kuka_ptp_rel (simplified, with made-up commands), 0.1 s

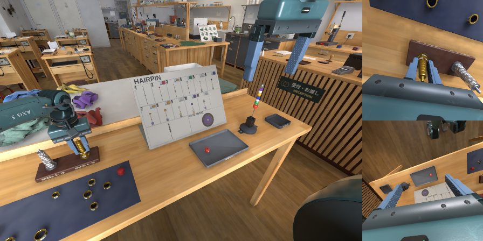R joints -6 128 33 102 -47 102 -150, 348 -332 371, 0 0 -100, 0 100 0, 110. L joints 93 17 -109 49 -76 78 -142, 619 174 54, 1 0 -100, -15 99 0, 25. Torso joints 385. Base. Camera 111 -31 476, 76 -29 -59, -36 -93 0

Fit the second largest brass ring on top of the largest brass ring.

R: PTP_REL {A1 -0.02, A2 -0.08, A3 -0.05, A4 0.17, A5 -0.07, A6 -0.13, A7 0.07}
L: PTP_REL {A1 -0.43, A2 -0.11, A3 -0.03, A4 -0.20, A5 -0.14, A6 -0.35, A7 -0.05}
L: GRIP(15.8)
SET_torso({t1 1.1})
